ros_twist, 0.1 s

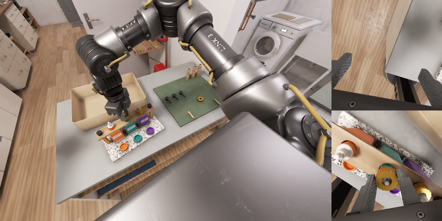R 477 -63 157, 0 0 -100, 74 -67 0, 34. L 523 357 268, 0 0 -100, 0 -100 0, 110. Base. Head -34 53. Camera 112 -41 606, 50 -34 -80, -56 -83 0

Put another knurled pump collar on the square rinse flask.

right_twist: {linear: {x: 0.007, y: -0.004, z: -0.029}, angular: {x: 0.06, y: -0.04, z: -0.35}}
right_gripper: {position: 0.024}
left_twist: {linear: {x: 0.000, y: 0.000, z: 0.000}, angular: {x: 0.00, y: 0.00, z: 0.00}}
left_gripper: {position: 0.110}
cmd_vel: {linear: {x: 0.000, y: 0.000}, angular: {z: 0.00}}
head: {pan: 0.00, tilt: 0.00}
